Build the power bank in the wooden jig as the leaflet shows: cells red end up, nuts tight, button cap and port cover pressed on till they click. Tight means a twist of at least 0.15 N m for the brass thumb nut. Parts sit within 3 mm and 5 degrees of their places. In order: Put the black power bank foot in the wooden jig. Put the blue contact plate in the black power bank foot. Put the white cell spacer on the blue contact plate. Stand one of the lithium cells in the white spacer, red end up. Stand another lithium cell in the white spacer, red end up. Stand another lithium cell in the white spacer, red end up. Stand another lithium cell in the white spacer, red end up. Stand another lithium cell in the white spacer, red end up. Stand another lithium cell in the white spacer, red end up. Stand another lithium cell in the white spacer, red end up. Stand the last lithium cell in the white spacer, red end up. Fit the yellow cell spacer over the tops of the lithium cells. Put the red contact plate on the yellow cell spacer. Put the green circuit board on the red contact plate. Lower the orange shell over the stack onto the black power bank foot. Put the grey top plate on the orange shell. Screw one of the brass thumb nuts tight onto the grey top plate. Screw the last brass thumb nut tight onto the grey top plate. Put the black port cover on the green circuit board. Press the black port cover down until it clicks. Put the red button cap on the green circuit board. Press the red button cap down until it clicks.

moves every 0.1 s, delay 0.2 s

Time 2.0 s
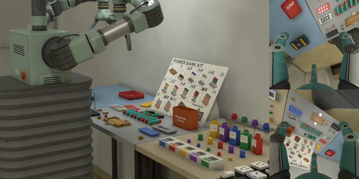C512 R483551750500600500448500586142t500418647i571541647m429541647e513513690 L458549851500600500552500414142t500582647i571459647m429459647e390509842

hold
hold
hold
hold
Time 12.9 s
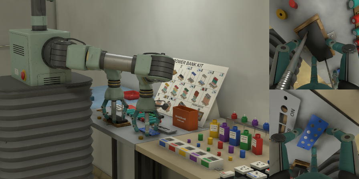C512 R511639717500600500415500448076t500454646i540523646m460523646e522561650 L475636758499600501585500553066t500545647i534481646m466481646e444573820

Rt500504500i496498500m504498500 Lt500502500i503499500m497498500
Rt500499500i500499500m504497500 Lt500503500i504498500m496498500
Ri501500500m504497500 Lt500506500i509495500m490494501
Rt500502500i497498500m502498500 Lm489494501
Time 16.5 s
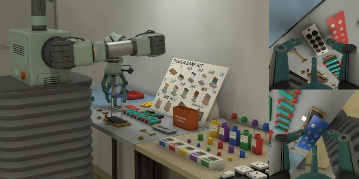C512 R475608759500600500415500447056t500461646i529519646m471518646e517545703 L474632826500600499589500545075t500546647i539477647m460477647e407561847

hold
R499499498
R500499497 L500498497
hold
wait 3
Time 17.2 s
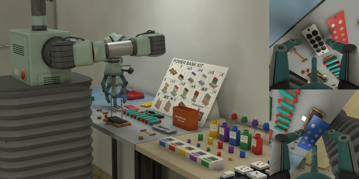C512 R475608758500600500415500447056t500461646i529519646m471518646e517545703 L474632825500600499589500545075t500546647i539477647m460477647e408561847

hold
Ri499493499m502494499
hold
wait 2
R499503499500500499500
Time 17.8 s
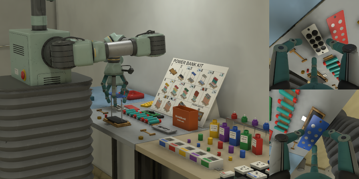C512 R475608758500600500415500447056t500461647i530518646m471519646e517545703 L474632825500600499589500545075t500546647i539477647m460477647e408561847

R498507500501500498500
hold
R499503500
R500504499500500499500
R500507499
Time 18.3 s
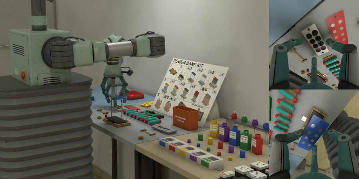C512 R475610759502600501415502447056t500461647i530518646m471518646e517546703 L474632825500600499589500545075t500546647i539477647m460477647e408561847

R500507498m501494499
hold
hold
hold
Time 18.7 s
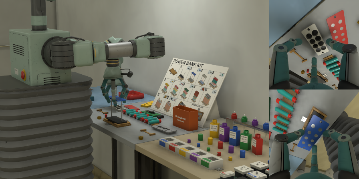C512 R475612759502600501415502447056t500461647i530518646m471518646e517547704 L474632825500600499589500545075t500546647i539477647m460477647e408561847

R499508499
R499519499
R499532499
R500539499 L500500499
R500542498 L500507499
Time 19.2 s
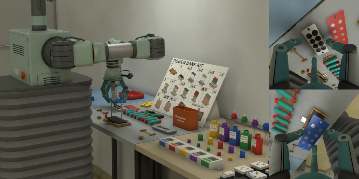C512 R475616759502600501415502447056t500461647i530518646m470518646e517551704 L474632825500600499589500545075t500546647i539477647m460477647e408561847

R500541498 L499515499501500500500
R499534499 L499519499
R499525499 L499517499
R499514499 L500510499
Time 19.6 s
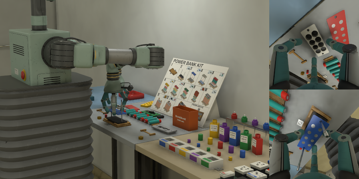C512 R475630759502600500415502447056t500461647i530518646m470518646e517559704 L474635826500600500589500545075t500546647i539477647m460477647e408563847

hold
hold
hold
Rt500508499i495497500m504497500
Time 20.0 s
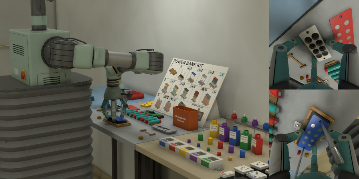C512 R475635759502600501415502447056t500461647i530518645m471518645e516563704 L474640825500600500589500545076t500546647i539477647m461477647e408565846

Rt500505500i494498500m505498500 Lt500496500i497502500m504502500
Rt500501500i498500500m501500500 Lt500495500i496503500
Rt500493501i505503501m494503502 L500500499t500495500
Rt500488501i511505502m489506502 Lt500495500i496502500m504502500
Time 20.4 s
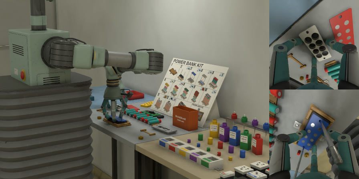C512 R475635759503600501415503447050t500467646i528517645m472517645e516563704 L474640825500600500589500545072t500543647i538478647m462478647e408565846

Rt500487501i512506502m488506502 Lt500495500i496502500m504502500
Rt500488501i513507502m486507502 Li496502500m504502500
Rt500495500i513507502m486507502 Lt500500499i496502500m504503500
Rt500499500i513507502m486507502 Lt500498500i499501500m501501500
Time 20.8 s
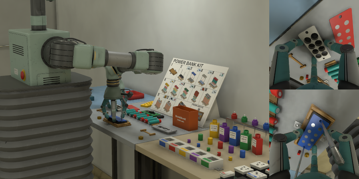C512 R475635759502600501415503447063t500456647i532519645m468519645e516563704 L474640825500600500589500545066t500539647i536479647m464479647e408565846

Rt500502500i512506502 Lt500494499i495503499m505503499
R500501498i504502500m496501501 Lt500491498i492505498m508505498
Rt500501500i502501500m498501501
Ri501500500m499500501 Lt500492498i493506498m507506498
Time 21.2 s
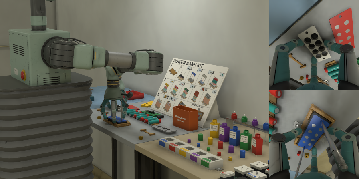C512 R475636759502600501415502447080t500454647i542524647m458524646e516564704 L474640825500600500589500545062t500538647i534480646m466479646e408565846

Ri500499500m500500501 Li495506499m505506499
Ri499499501m501499501 Lm504506499
Rm502499501 Li496506499
Ri498499501
Rm503499500 L500497499
Ri497499500 L500488497
R500500499m504499500 L500477493i497507499m503507499
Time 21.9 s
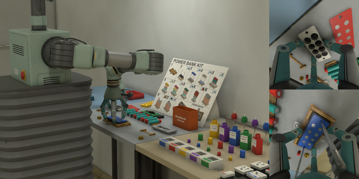C512 R475636759502600501415502447079t500454647i542524647m458524647e516564704 L474640825500600500589500545059t500538646i531480646m469480646e408565846

R500490498i496498500 L500462483
R502479496500497499500m504499500 L500452472500499500500
R511475483500485500500m502499500 L500444461500498500500
R523480468500471500500t500504500i496498500m504498500 L500442454
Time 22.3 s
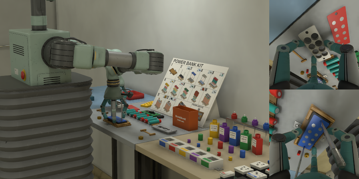C512 R475635759502600500415502447076t500454647i540523647m460523647e516563704 L474631822500600500589500545059t500538647i532481646m469481646e408562847

R536489451499459500500t500512500i489494500m510494500 L500444448500498501500
R544494446499452500500t500512500m510494500 L501450442500498501500i498506499m502506499
R553498452499449500500t500512500i489494500m511493500 L500464435500498501500
R560499467499448501500t500512500i489494500m511493500 L500478430500498500500
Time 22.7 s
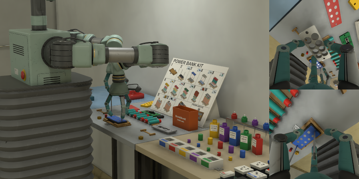C512 R484629747502600501439502421062t500461647i534519647m466520647e521555694 L474612806500600500588500548059t500539647i532481646m468481646e414552845

R563499494499449501500t500503500i496497499m504498499 L500491428500498500500
R562499517499450500500t500502500i497498500m502499500 L500497428499498500500
R557499533499452500500t500502499i498499499m502499499 L499500433499498500500
R551500536500456500500t500506498i493496498m507496498 L499500440
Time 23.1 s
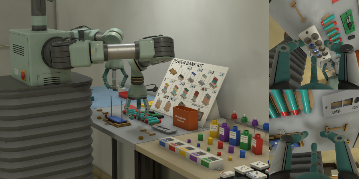C512 R505629738500600501497501400039t500472647i524513647m476514647e524546674 L475604782500600501587499550059t500539647i532481646m468481646e428548837

R539502530500466500500t500502500i499500500m501499500 L499503453500499500500
R526504521500476499500t500502500i496498499m503498499 L499505466
R513504511500487499500t500500501i501500501m500500501 L499505481500499500500
Rt500501500i498499500m502499500
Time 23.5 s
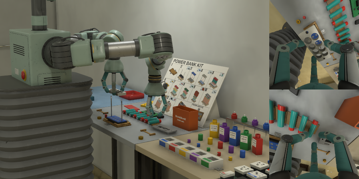C512 R523630750499600500548500412032t500475646i520512646m479512646e522544685 L475606760500600501586500552059t500539647i532481646m468481646e445550823

Rt500504499i494496498m506497498
Rt500501500i499499500m501500500 L498499500499500500500
Ri502501501m498501501
R499499500
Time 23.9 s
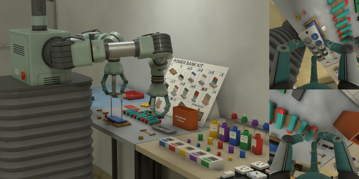C512 R525630752500600500552500415026t500477646i517510645m483510645e522544686 L475606758500600501585500552059t500539647i532481646m468481646e446551821

Rm498501501
Ri501501500 L499499501
hold
hold
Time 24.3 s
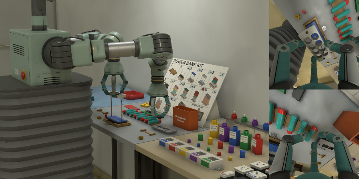C512 R525631752500600500552500415030t500477646i520511647m480512647e522544686 L475606758500600500585500552059t500539647i532481646m468481646e446552822

hold
L498499500
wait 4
L500502500501500499500
L500505499
L500505499
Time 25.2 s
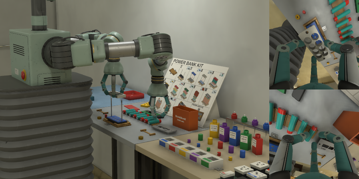C512 R525631752500600500552500415031t500477646i520512647m480512647e522545686 L475607759500600500585500552059t500539647i532481646m468481646e446552822

L499503499
L499504500
L499507500
L499507500
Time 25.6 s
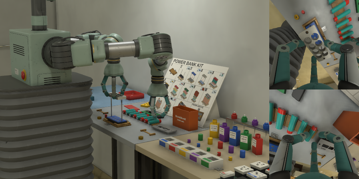C512 R525631752500600500552500415031t500477646i520512647m480512647e522545686 L475608758500600501585499552059t500539647i532481646m468481646e446553821

L499503500
hold
hold
L499508500e499512500
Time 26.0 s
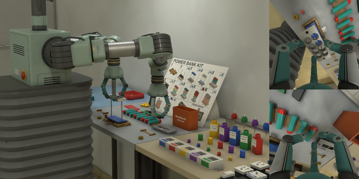C512 R525631752500600500552500415031t500477646i520512647m480512647e522545686 L475611758500600501585499552059t500539647i532481646m468481646e446554821

L499518500i499506499m501506499e499518499
L499531500
R498500499 L499537500i499505500m501505500
R495507498 L498541500
R491515496 L498540500
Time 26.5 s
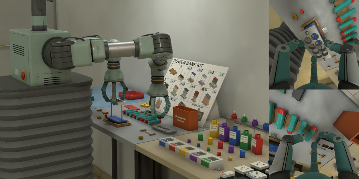C512 R525631752500600500552500415031t500477646i520512647m480512647e522545686 L475616758500600501585499552059t500539647i532481646m468481646e445559821

R488520495 L498533500
R489519495 L499524500
R493512496 L499513500
hold
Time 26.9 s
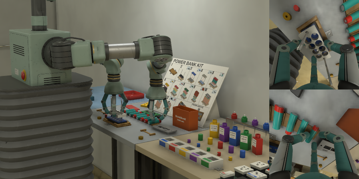C512 R523635751500600500552500415031t500477646i520512647m480512647e522547686 L475631759500600501585499552059t500539647i532481646m468481646e444569821

R498500499
hold
Rt500499500i493496500m507496500 Lt500496500i500503500m501503500
Rt500501500i498499499m502499499 Lt500499500i500500501m501500500
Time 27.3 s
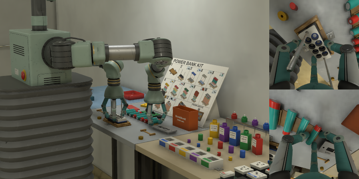C512 R521638750500600500552500415031t500476646i520512647m480512647e523549686 L475634759500600501585499552059t500539647i532481646m468481646e443571821

Rt500505498i494497497m505497497 Lt500501500i501499500m499499500
Ri496498497m504497497 Lt500502500i503499500m497499500
Rt500506498i495497498m505497498 Lt500504500i504498500m495498500
Ri497498499 Lt500506500i507497500m493497500
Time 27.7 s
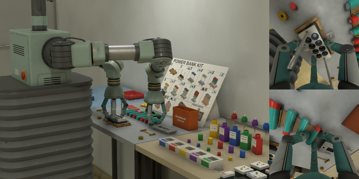C512 R521639750500600500552500415025t500477646i516510646m484510646e523550686 L475634759500600501585499552061t500540647i532480647m468480646e443571821

Lt500504500
hold
Ri498498499
hold
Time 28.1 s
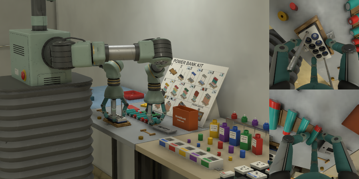C512 R521639750500600500552500415020t500478646i513509644m487509644e523550686 L475634759501600501585499552073t500545647i538478647m462478646e443571821

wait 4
R499498500
hold
hold
R498495500
R498490501501499500500 L499497500
R496483504503494501500 L499488502499499499500
R494479507506487503500 L498477505497498498500
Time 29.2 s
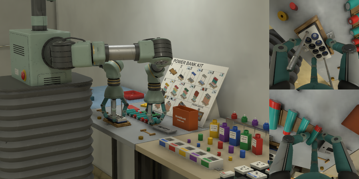C512 R521637750500600500552500415019t500478646i513509644m487509644e522549686 L475634759500600501585499552075t500546647i539477647m461477646e443571821

R491476512511475505500 L497463513491493495500
R488476517517465505500 L495453522485489492500t500495500i496502500m503502500
R486476521522458504500 L494444531479485490500t500488500i490506500m510506500
R484477523524456503500 L493440537476484490500t500488500i490506500m510506500
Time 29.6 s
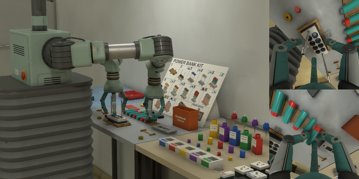C512 R519631753495600509567510427019t500478646i513509644m487509644e523547683 L475626761504600495583500556075t500545647i539477647m461477646e441568824

R484477523526456500500 L496443540475484491500t500487500i489506500m510506500
R484477523528456498500 L502450540476485492500t500487500i489506500m510506500
R484478523530457495500 L520468535476486494500t500488500i489506500m510506500
R485478522531459493500 L539485530476486495500t500494500i495503500m509505500
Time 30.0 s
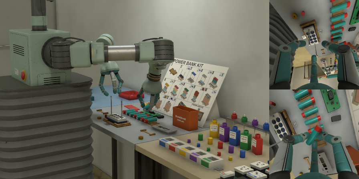C512 R513623762482593531594526477019t500478646i513509644m487509644e524549676 L474605773520593469571508570049t500531647i528483647m471483647e420568841

R486480521531464491500 L552498523476487496500t500496500i495503500m504503500
R488482519529469490500 L552502518478489496500t500497499i498502499m501501499
R489486515524476491500 L541505509483492497500t500494498i493504498m505503498
R491489511518483493500 L528507501489495498500t500500499i498501500m502501500
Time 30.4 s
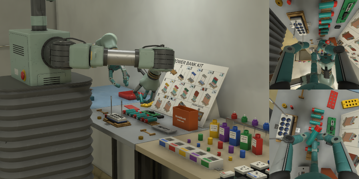C512 R508615771469580552593516532019t500478646i513509644m487509644e524556671 L487599783532579448560526576030t500522647i520488647m480488647e409574844

R494493505510490496500 L514505497
Lt500503501
hold
hold
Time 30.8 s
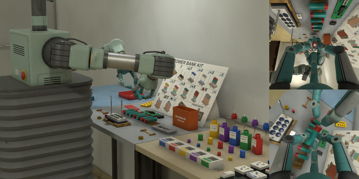C512 R505612775463571560585500552019t500478646i513509644m487509644e523561669 L497601785537571439556535575025t500520646i517490647m482490646e412581841

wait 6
L502503496
L505507492
L506510490499500500500
L505508491
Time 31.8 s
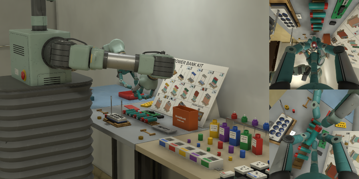C512 R505612775463571560585500552019t500478646i513509644m487509644e523561669 L498602784537571440556535575026t500521647i518490647m482490646e413582840

L502504494499499499500
hold
hold
hold
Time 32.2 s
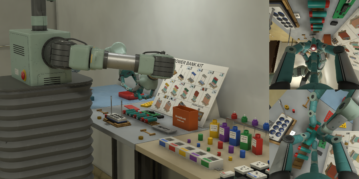C512 R505612775463571560585500552019t500478646i513509644m487509644e523561669 L500605781537570439556536575026t500521647i518490647m482490646e414584838

hold
Lt500495500i496503500m504502500
hold
L499499499t500495500i495503500m504502500
Lt500495500i495503500m504503500
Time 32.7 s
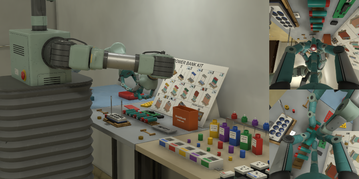C512 R505612775463571560585500552019t500478646i513509644m487509644e523561669 L500605781538570439555535575024t500520647i517490647m482490647e413584838

Lt500495500i499500500m504503500
Lt500500499i500500499m504503500
Lt500497498i494504497m504502498
R499498500 Lt500496498i492505496m505502497
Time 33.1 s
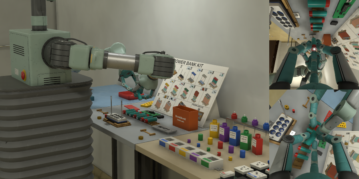C512 R505612775463571560585500552019t500479646i512509644m487509644e523561669 L500605781538570439555535575016t500515648i514491648m487492647e413584838

Lt500495498m504502497
hold
Li494504497
hold
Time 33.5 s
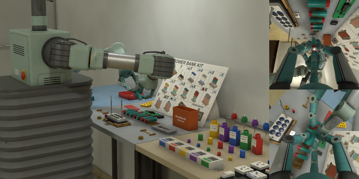C512 R505612775463571560585500552019t500479646i512509644m487509644e523561669 L500605781538570439555535575014t500515647i513492647m487493647e413584838

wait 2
Rt500504499
Rt500501500i500499500m500499500
Rt500499500i501500500m499500500
Rt500498500i502501500m498501500
hold
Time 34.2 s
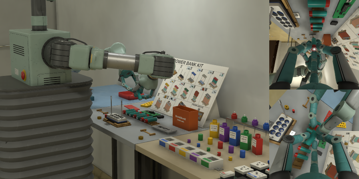C512 R505612775463571560585500552019t500478646i512509644m487509644e523561669 L500605781538570439555535575014t500515647i513492647m487493647e413584838

hold
R499498498
R502493494t500501500
R505486488i503501501m498501501
R509478482m497501501
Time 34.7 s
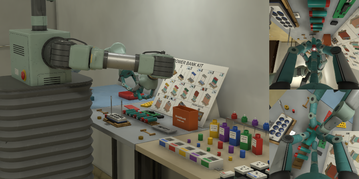C512 R505612775463571560585500552023t500476646i514510644m485510644e523561669 L500605781538570439555535575014t500515647i513492647m487493647e414584838

R511476479499501500500i504501501m497501501
R512485481494506502500i503501501m497501501 Lm505502497
R511497487487512505500i503501501m497501501 L499498499501500500500
R510511492479522509500 L495495495504502500500
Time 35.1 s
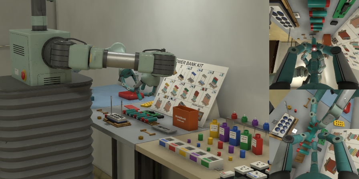C512 R508606770463571560585500552026t500477646i516511645m483511645e524558664 L500605781538570439555535575014t500515647i513492647m487493647e414584838

R510518495472530510500t500499500i502500501 L491492488508505499500
R510522495469536510500 L487491473517511498500
R510523495469539508500e499477533 L485493458525516498500
R510523494470541506500e498480536 L481494447531521498500
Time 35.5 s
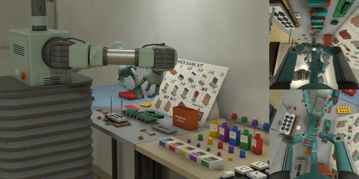C512 R513608766469580551594517530029t500477646i519512646m481512646e524553666 L499604780537572441557532576014t500515647i513492647m487493646e414582839

R511524494471543503500 L476498447534524500500t500495498i494505497m506502498
R510522495473544500500 L466505462534526502500i493505497
R509525496475544498500 L456517480533527504500t500494497i492505496m507503497
R507523496478542496500 L453525495530526507500t500496498i494504497m505502498
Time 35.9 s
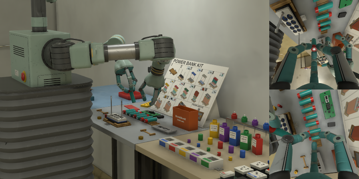C512 R517617764482594530593527474030t500476646i520512646m481512646e523545677 L492603764527588462574506567014t500515647i513492647m487493646e429570835

R506520498481538494500 L457525501526524507500
R505517498486529494500 L470523502518518507500t500495498i493505496m506503497
R504514498491519495500 L482520501511511505500i492506496m507503497
R502509498496510498500 L492512500505505503500i493505496m506503497
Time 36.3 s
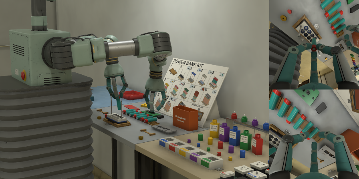C512 R521626761495600508566509426030t500476646i520512646m481512646e521543690 L477611760513599492592491539014t500515646i514492647m487492646e439556828

L497505499t500496499i494504498m505502498
hold
Li494504497
Lt500496498
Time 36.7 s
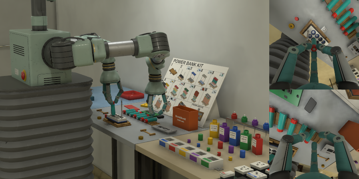C512 R522631761500600500552500415030t500476646i520512646m481512646e520544696 L472617761508600501596492528014t500515647i514493647m488492646e442555825

hold
hold
hold
hold
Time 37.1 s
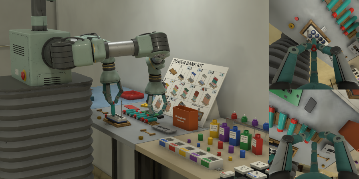C512 R522630761500600500552500415030t500476646i520512646m481512646e520544695 L473617761508600501596492528014t500515647i514492647m487492646e442555825

hold
R494507497
R490516495
R488522494 L498500500
R490519495 L497501501
